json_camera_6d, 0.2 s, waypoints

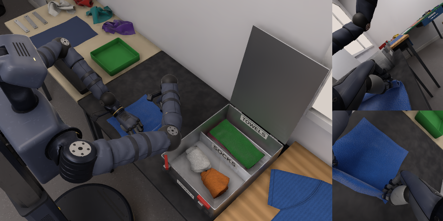R 7 26 1503, 30 84 44, -51 -25 82, 0, tips 15 37 125, 21 52 126, 5 53 126, -12 47 122, -28 49 109. L -139 132 1425, 37 79 48, -63 -17 76, 0, tips 15 -39 125, 22 -54 127, 3 -50 126, -13 -47 121, -28 -49 109. Base. Camera 2062, -1 -61 -79
{"right": {"position": [0.007, 0.026, 1.503], "rotation": [-0.803, 0.475, -0.359, -0.513, -0.248, 0.822], "gripper": 0.000, "thumb": [0.015, 0.037, 0.125], "index": [0.021, 0.052, 0.126], "middle": [0.005, 0.053, 0.126], "ring": [-0.012, 0.047, 0.122], "little": [-0.028, 0.049, 0.109]}, "left": {"position": [-0.139, 0.132, 1.425], "rotation": [-0.684, 0.584, -0.437, -0.630, -0.170, 0.758], "gripper": 0.000, "thumb": [0.015, -0.039, 0.125], "index": [0.022, -0.054, 0.127], "middle": [0.003, -0.050, 0.126], "ring": [-0.013, -0.047, 0.121], "little": [-0.028, -0.049, 0.109]}, "base": [0.000, 0.000, 0.000]}

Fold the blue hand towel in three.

{"right": {"position": [-0.006, 0.016, 1.515], "rotation": [-0.803, 0.478, -0.355, -0.473, -0.152, 0.868], "gripper": 0.000, "thumb": [0.019, 0.073, 0.109], "index": [0.019, 0.033, 0.117], "middle": [0.005, 0.043, 0.121], "ring": [-0.012, 0.047, 0.122], "little": [-0.028, 0.049, 0.109]}, "left": {"position": [-0.153, 0.121, 1.438], "rotation": [-0.684, 0.586, -0.436, -0.582, -0.078, 0.809], "gripper": 0.000, "thumb": [0.019, -0.074, 0.108], "index": [0.019, -0.031, 0.116], "middle": [0.005, -0.042, 0.121], "ring": [-0.012, -0.047, 0.122], "little": [-0.028, -0.049, 0.109]}, "base": [0.000, 0.000, 0.000]}
